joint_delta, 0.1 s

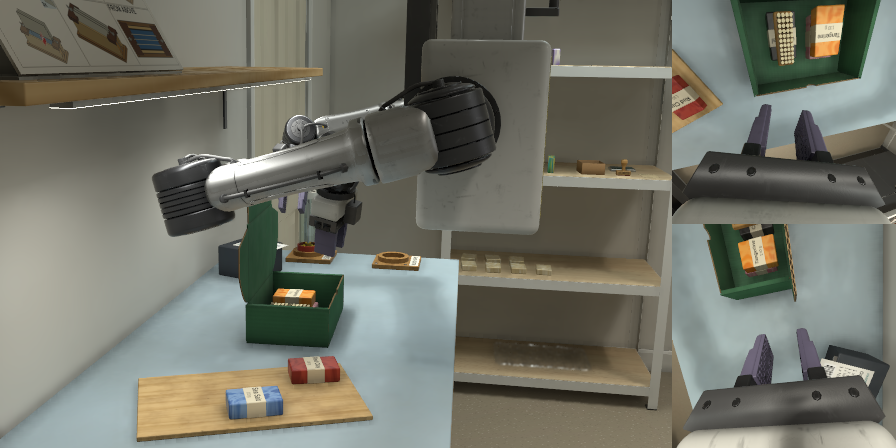R joints 70 82 -82 108 -68 70 -75, 415 -404 199, -3 48 -88, 100 6 0, 32. L joints 73 4 -93 128 -120 90 112, 265 -98 192, 14 -23 -96, -21 -96 20, 32. Torso joints 598. Base. Camera -11 1271 524, 19 -96 -21, -98 -19 2

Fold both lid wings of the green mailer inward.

R505496503504499505511500 L491545533537535470401500 B500500500
